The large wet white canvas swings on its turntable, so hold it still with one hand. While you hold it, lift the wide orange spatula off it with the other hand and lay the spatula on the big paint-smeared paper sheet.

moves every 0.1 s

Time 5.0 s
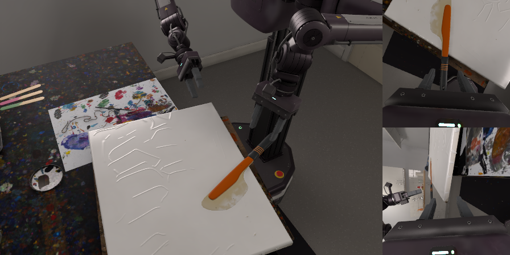C547 R507677455529534410472592526051e464615579 L548663395478596481429498571055e634594407

R501507495498506483500 L499501498501498497500
R501507496499504485500 L499501499501499498500
R500505497499502490500 L499501499501500498500e503496504
R499503498499501495500 Le505495505
hold
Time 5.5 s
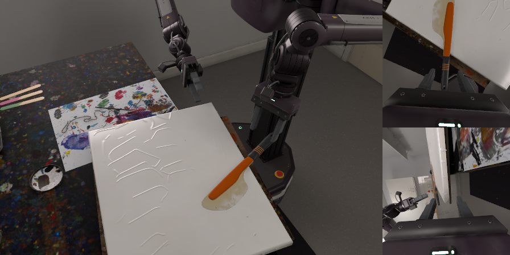C547 R508679454530526408492597525051e467622579 L549663394482597482428500570055e631593405

hold
hold
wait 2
R497502501 L497501501
R497503501 L496502501
hold
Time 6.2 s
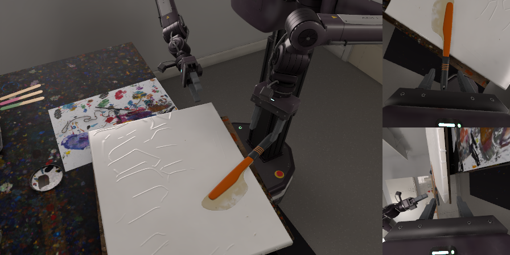C547 R507679454530526408492597525051e467622579 L548663395482597482428500570055e630593404

hold
hold
R502503492 L498504499
R506505483 L497508498e506495506
R508507477 L497513496500499500500e506492506
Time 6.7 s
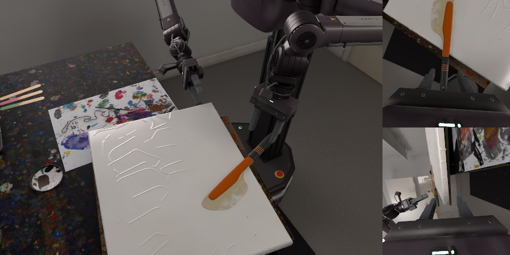C547 R509680450530526408492597525051e467624575 L548664394482597482428500570055e630592404

R508508475500501500460 L497516495e504493505
R505506480500501500460 L496517496
R503504488500500499460 L496517497499500500500
L496517497
R499502500 L495517497
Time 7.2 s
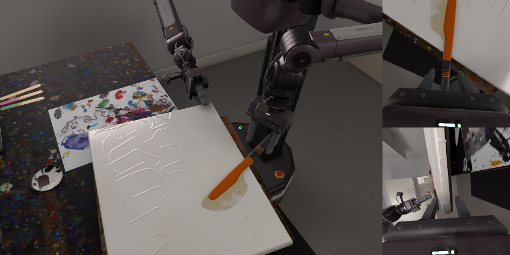C547 R512682441530526408492597525037e468628567 L547673392482597481428500569055e628591403

R498502500500500500463 L495515497
L496513497
L497510498
L498506499
L498503500
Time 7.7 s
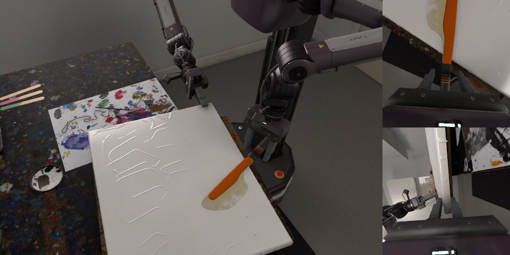C547 R512682441530524408493597523021e468629567 L545679391482597481428500569055e626592401

hold
hold
L498501500500500500460
L498501500500500500460
L499501500500500499460
L499501500500500499460
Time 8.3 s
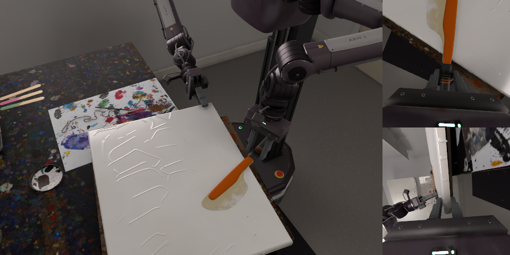C547 R512682441530524408493597523021e468629567 L545679391482597481428500569027e625592401

L498501500500500500466
hold
hold
hold
hold
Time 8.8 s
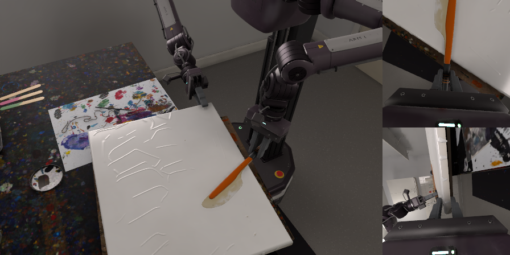C547 R512682441530524408493597523021e468629567 L545679391482597481428500569016e625592401

hold
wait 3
L498492500
L496482500
L492477502
L488477504
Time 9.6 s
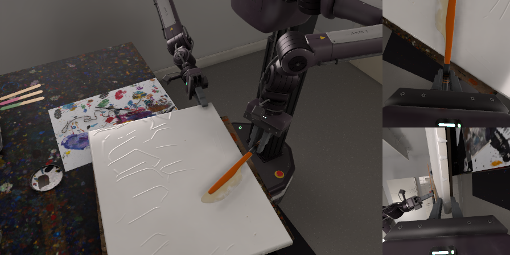C547 R512682441530524408493597523021e468629567 L544672391482597481428500569016e625592401

L490485503
hold
R499503500
hold
hold
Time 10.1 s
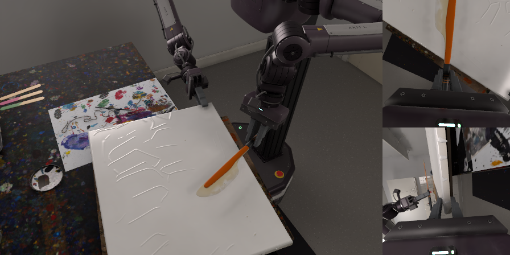C547 R512682441530524408493597523021e468629567 L542669392482597481428500569016e624593400

hold
L491501499
L482501499500501500500
L468502499500503500500
L456502500500504500500
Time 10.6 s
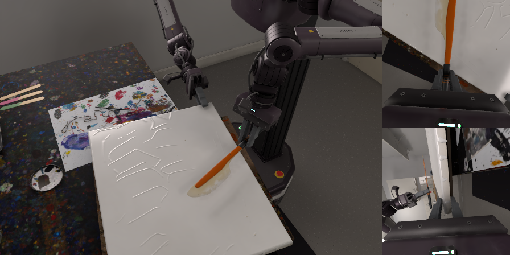C547 R512682441530524408493597523021e468629567 L535669392482597482429500571016e616595396

L454501503500504500500
L458500505499503500500
L457499508499503500500e465504490
L453499512500504500500e460498492
L449499515500505500500e456496495
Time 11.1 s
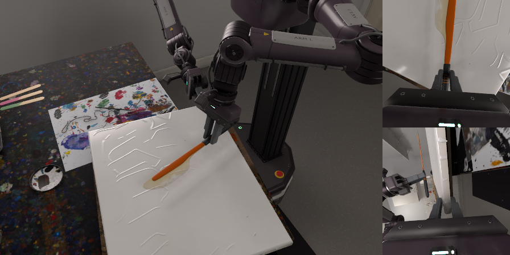C547 R512682441530524408493597523021e468629567 L510668396481597484435500576016e591600389

L448499518500505500500e454491498
L448499521500504500500e453485502
Re499495499 L449498523500504500500e454480506
L450499526500505501500e455476511
L452499527500505501500e457476515
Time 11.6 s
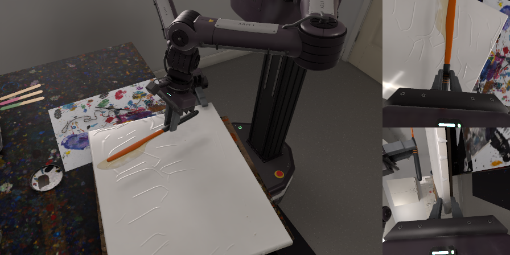C547 R512682441530524408493597523021e468629567 L482668408480597486442500581016e561591392

L453498527500504500500e458478519
L453499529500504500500e458488522
L454500531500505500500e462496523
L455501533500505500500e463499526
L457502534500505501500e466498528
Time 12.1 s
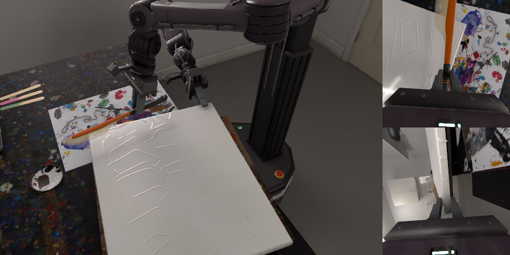C547 R512682441530524408493597522021e468629567 L458666425480597488449500586016e536586407

L459504537500505501500
L462506538500505500500
L464507540500506500500
L468510542500507500500
L473515545500506500500
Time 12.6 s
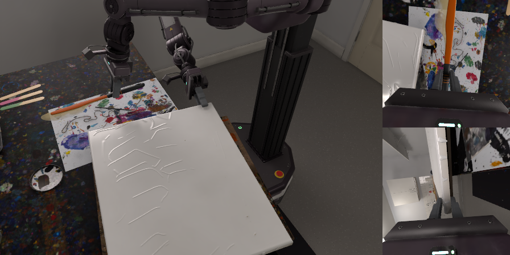C547 R512682441530524408493597522021e468629567 L438670448479597490459500591016e518589429

L480521545500505501500
L488526543500504501500e489511526
L496530536
L502532527
L504530516
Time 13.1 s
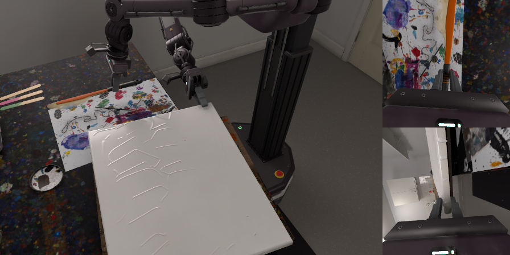C547 R512682441530523408493597522021e468629567 L434683470478597491464500593016e512598445

L503526509
L501519504
L500512500
L499506499
hold
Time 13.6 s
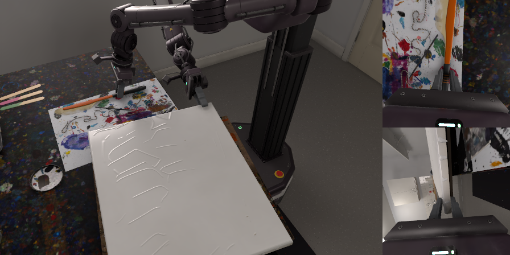C547 R512682441530523408493597522021e468629567 L435692473478597492464500593016e512603446

hold
L498502500500500500522
hold
hold
hold
hold
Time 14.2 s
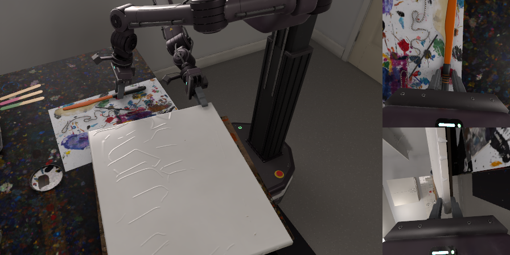C547 R512682441530523408493597522021e468629567 L435692473478597492464500593034e511603447

hold
R499503500503501501523 L499500499
L499492499
L499483499
L499472497
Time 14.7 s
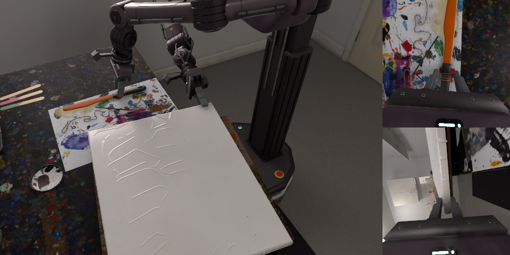C547 R512682441530524408493597523022e468629567 L435688473477597492464500593038e512600445

L500462496
L501459495
L502461493e506474487
L502469493e505474491
R498501502 L501479494e505477494
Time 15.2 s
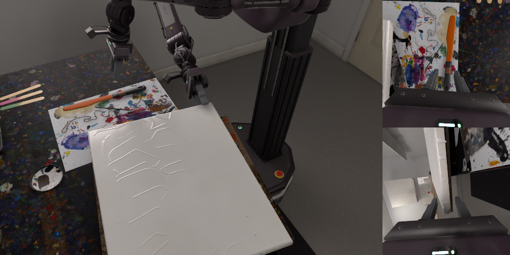C547 R512682442529526408492597525044e468628567 L437666470477597492464500593038e513588440

R495496520 L500490497e503485497
R492491540
R491489549 L498502500
R492489546e502479545
R496494527
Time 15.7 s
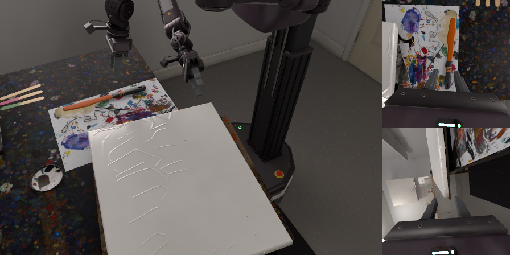C547 R509677462529526408492596525044e468620586 L437663470477597491464500593038e514585440

R499499506
hold
hold
hold
hold
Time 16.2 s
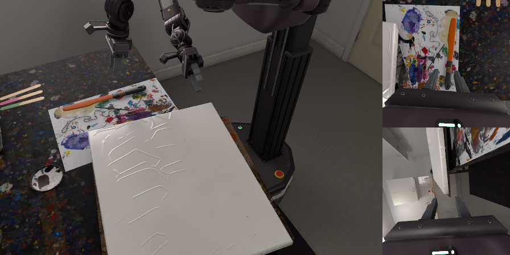C547 R509676464529526408492597525044e468619588 L437663469477597492464500593038e514585440

hold
hold
hold
hold
hold
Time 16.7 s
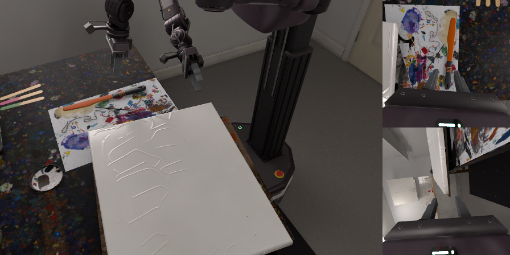C547 R509676464529526408492597525044e468619588 L437663469477597491464500593038e514585440

hold
hold
hold
hold
hold
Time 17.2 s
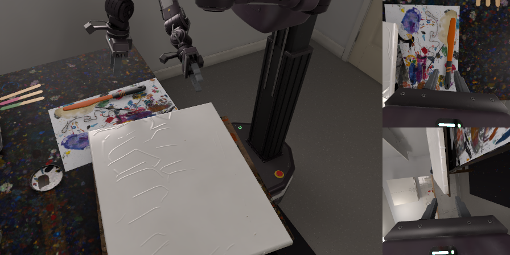C547 R509676464529526408492597525044e468619588 L437663469477597491464500593038e514585440

done
